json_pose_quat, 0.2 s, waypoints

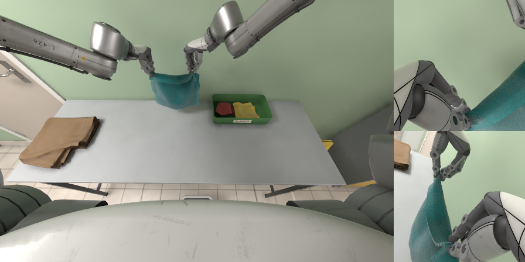R 682 20 1141, 4 8 -100, 52 85 9, 0, tips 17 43 134, 25 58 137, 6 49 134, -11 51 131. L 684 213 1133, 17 -3 -98, -96 20 -18, 0, tips 16 -37 135, 24 -53 135, 8 -55 137, -12 -52 132. Base. Head 0 57. Camera 127 1 1496, 54 0 -84, 0 -100 0
{"right": {"position": [0.682, 0.020, 1.141], "rotation": [0.009, 0.270, 0.962, 0.042], "gripper": 0.000, "thumb": [0.017, 0.043, 0.134], "index": [0.025, 0.058, 0.137], "middle": [0.006, 0.049, 0.134], "ring": [-0.011, 0.051, 0.131]}, "left": {"position": [0.684, 0.213, 1.133], "rotation": [0.056, -0.630, 0.771, -0.068], "gripper": 0.000, "thumb": [0.016, -0.037, 0.135], "index": [0.024, -0.053, 0.135], "middle": [0.008, -0.055, 0.137], "ring": [-0.012, -0.052, 0.132]}, "base": [0.000, 0.000, 0.000], "head": [0.001, 0.999]}

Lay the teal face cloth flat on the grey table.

{"right": {"position": [0.681, 0.020, 1.141], "thumb": [0.020, 0.065, 0.126], "index": [0.022, 0.041, 0.130], "middle": [0.005, 0.047, 0.133], "ring": [-0.011, 0.052, 0.131]}, "left": {"position": [0.683, 0.213, 1.133], "thumb": [0.019, -0.062, 0.126], "index": [0.022, -0.040, 0.131], "middle": [0.006, -0.047, 0.132]}, "head": [0.002, 0.998]}
